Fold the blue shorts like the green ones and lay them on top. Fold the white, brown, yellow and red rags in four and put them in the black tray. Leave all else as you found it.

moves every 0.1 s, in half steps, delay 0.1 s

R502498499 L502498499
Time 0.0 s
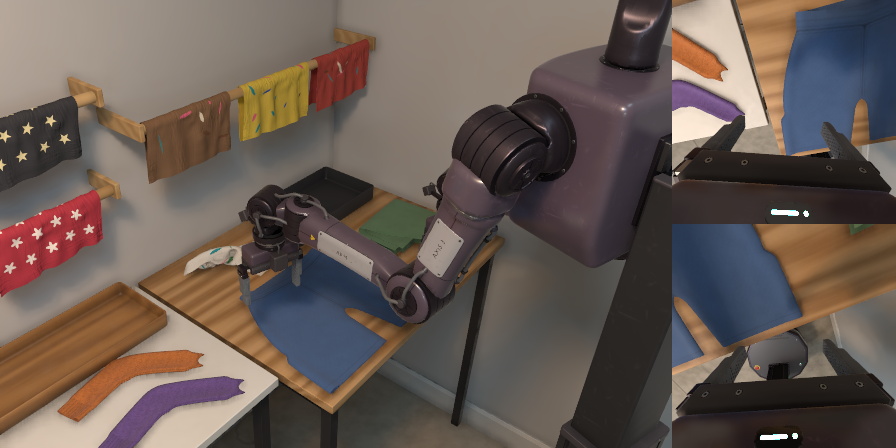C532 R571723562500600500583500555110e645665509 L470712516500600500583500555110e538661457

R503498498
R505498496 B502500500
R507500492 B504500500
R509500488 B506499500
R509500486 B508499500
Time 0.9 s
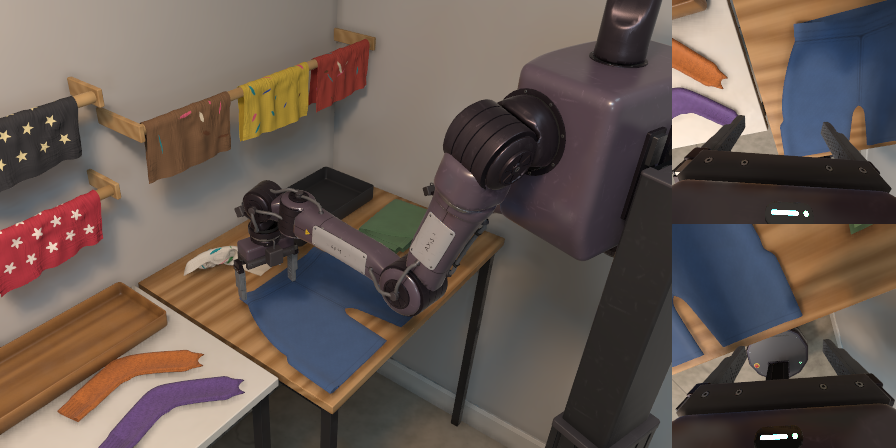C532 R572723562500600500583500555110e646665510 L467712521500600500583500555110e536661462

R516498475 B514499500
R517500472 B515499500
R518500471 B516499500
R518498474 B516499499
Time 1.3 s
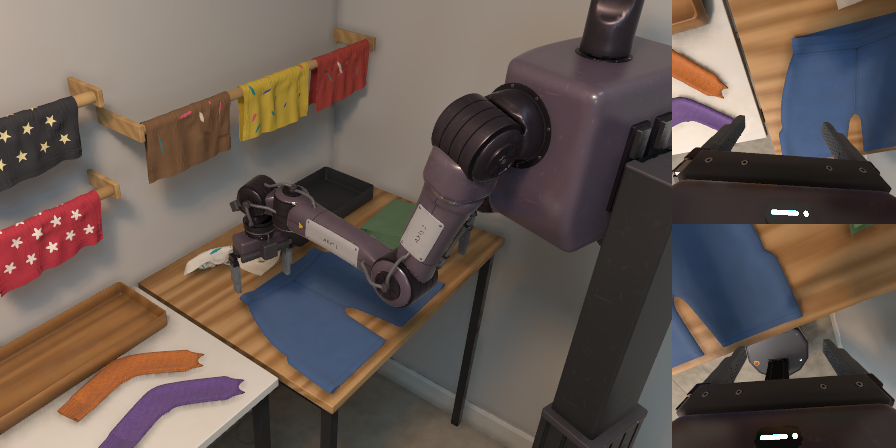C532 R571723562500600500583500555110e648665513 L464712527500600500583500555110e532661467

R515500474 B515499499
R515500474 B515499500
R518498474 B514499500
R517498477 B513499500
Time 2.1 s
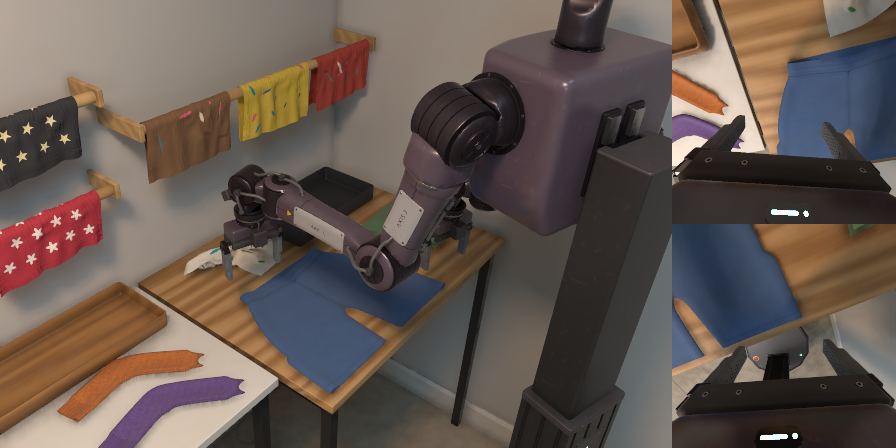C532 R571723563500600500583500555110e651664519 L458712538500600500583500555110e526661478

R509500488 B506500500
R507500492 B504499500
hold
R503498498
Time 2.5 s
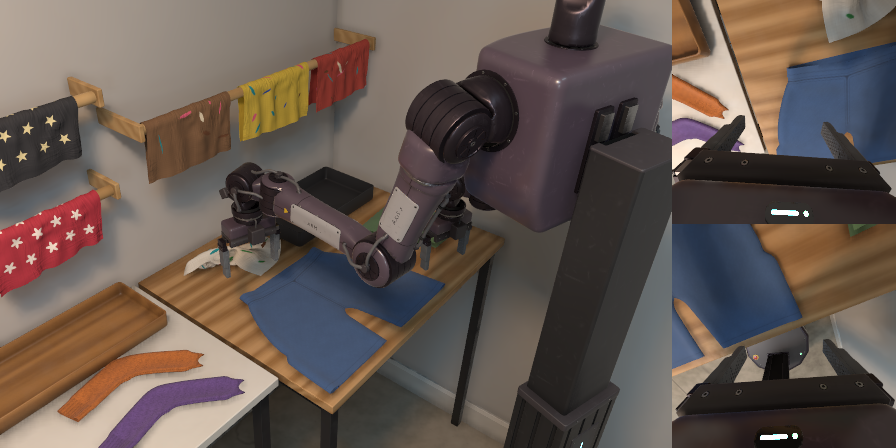C532 R571723563500600500583500555110e651663520 L457712540500600500583500555110e525661480

hold
hold
hold
hold
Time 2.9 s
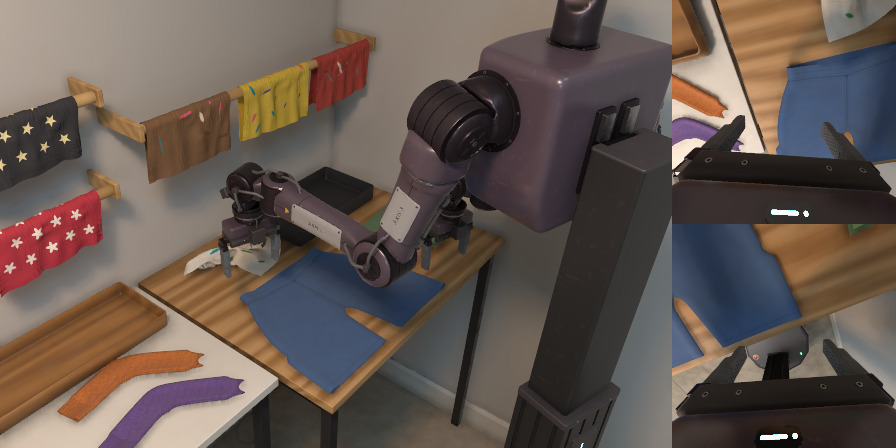C532 R571723562500600500583500555110e652663520 L457712540500600500583500555110e525661481

L503498500
hold
hold
hold
R502504499 L502504499
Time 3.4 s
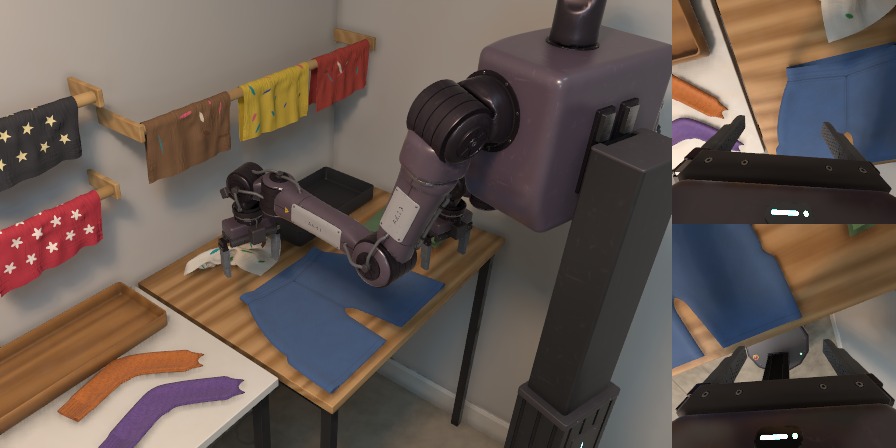C532 R571723563500600500583500555110e651663520 L457712540500600500583500555110e525661481

R502518499e496518501 L502516499e497516502
R502532499e496536501 L503530500e497534502
R503544500e497544500 L503544500e500542503
R503548500e496542501 L502548499e500540503
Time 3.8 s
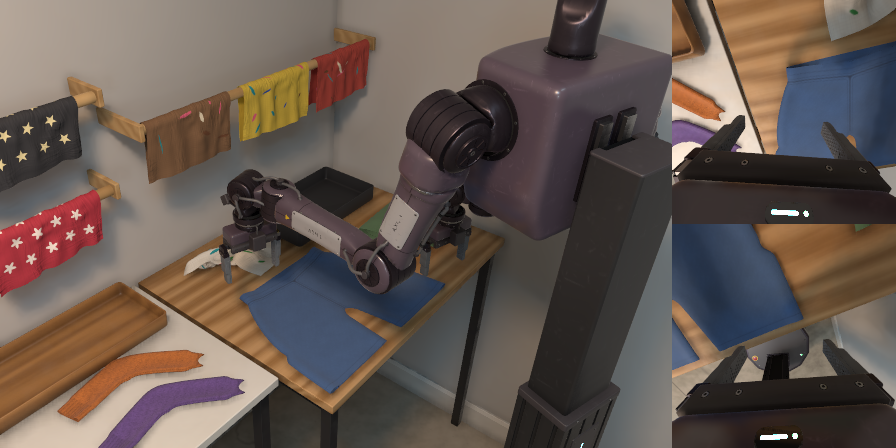C532 R571728563500600500583500555110e651667520 L457718540500600500583500555110e525665481

R502544499e496540501 L502544499e500540503
R502540499e497540502 L502538499e498538504
R502538499e498540501 L503536498e497538502
R503534498e497540500 L502532499e497538502
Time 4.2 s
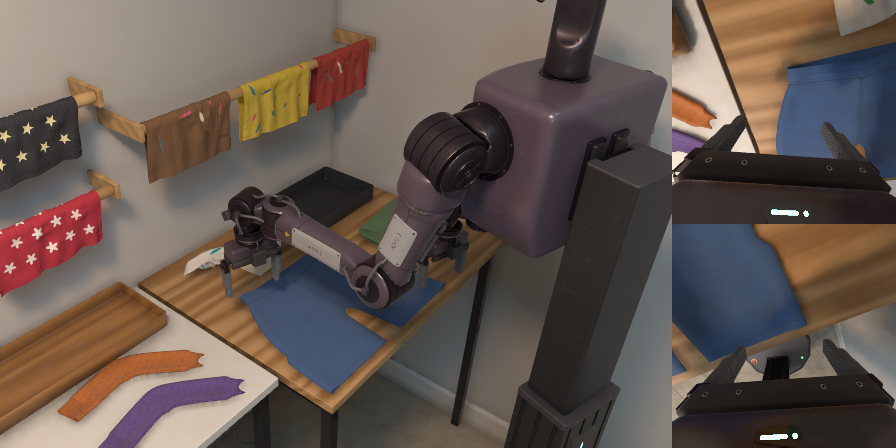C532 R571738563500600500583500555110e651676521 L457728540500600500583500555110e525674481

R503524500e497540500 L502522499e496538501
L502508499
R502500499
hold
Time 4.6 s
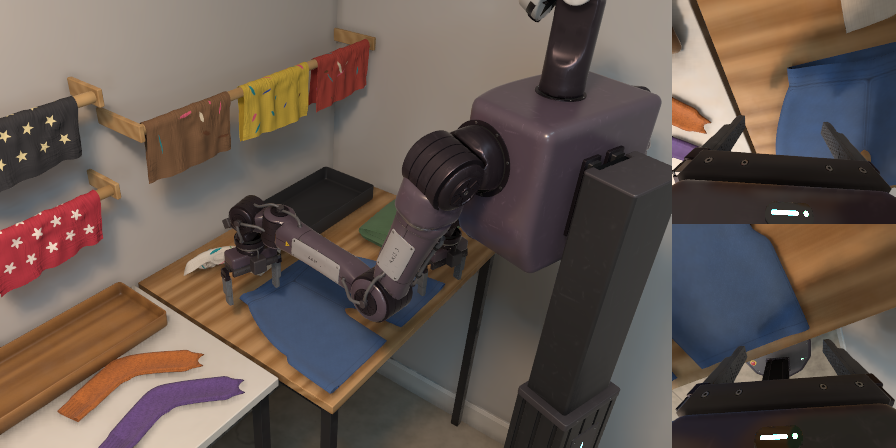C532 R571743563500600500583500555110e651683520 L457732540500600500583500555110e525682481

hold
R502500499
R502500499500500500496 L505500504500500500496
R501500502501498502500 L510500517502498503500
R501500504502496503487 L521498534506496505487
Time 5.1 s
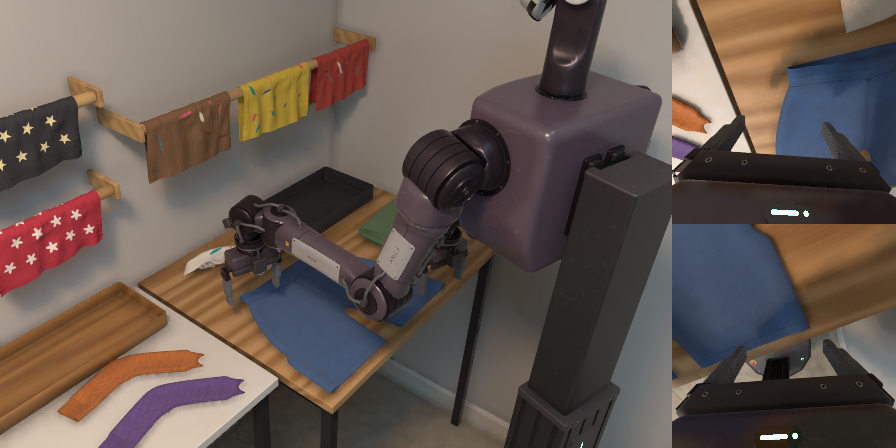C532 R571743563500600500583500555110e651683520 L457732540500600500583500555110e525681481

R502498506502492503500 L533498553508492507500
R503498508504490502478 L540500565509490508488
R504500509505490504500 L540502570512490509500
R502500509504490505492 L539502571512490509491
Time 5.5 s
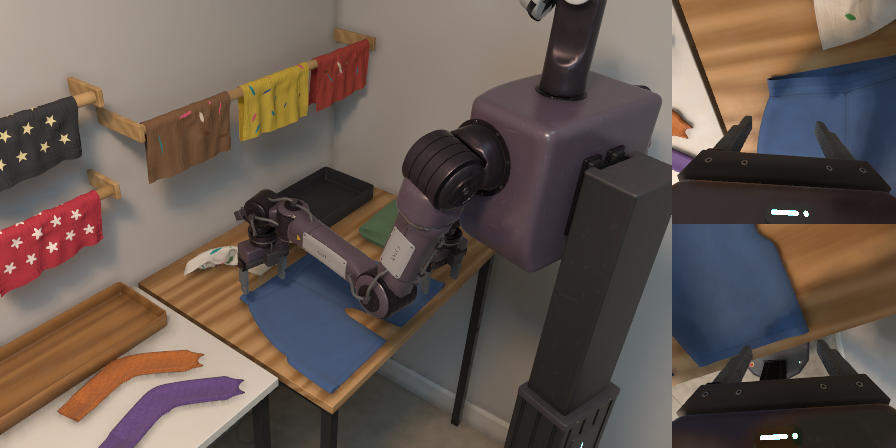C532 R571743564499600502580500560088e652683521 L463732551495600505580501559088e528681483

R500500507504490505500 L538502569511490512500
R499500508505490504491 L536502568511490512492
R500500510505490504500 L538504567512492509500
R502500509505492504491 L538504567512492509491
